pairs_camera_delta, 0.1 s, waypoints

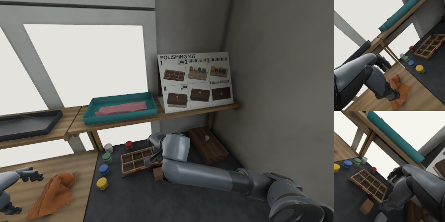R -50 180 560, -10 73 68, -43 -65 63, 71, tips 17 3 124, 27 90 125, 6 90 125, -16 91 121. L -450 263 403, -2 72 70, 9 70 -71, 71, tips 17 -3 124, 28 -90 125, 6 -90 124, -16 -90 121. Base. Head -25 32. Camera 721, 0 -85 -53

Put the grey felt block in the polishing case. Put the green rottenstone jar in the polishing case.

R: position x=+0 y=+0 z=+0 grip=-1 thumb thumb_x=+0 thumb_y=+0 thumb_z=+0 index index_x=+0 index_y=+1 index_z=+0 middle middle_x=+0 middle_y=+0 middle_z=+0 ring ring_x=+0 ring_y=+0 ring_z=+0 | L: position x=+0 y=-1 z=+0 grip=+1 thumb thumb_x=+0 thumb_y=+0 thumb_z=+0 index index_x=+0 index_y=+0 index_z=+0 middle middle_x=+0 middle_y=+0 middle_z=+0 ring ring_x=+0 ring_y=+0 ring_z=+0 | base forward=+0 left=+0 turn_left=-0.4
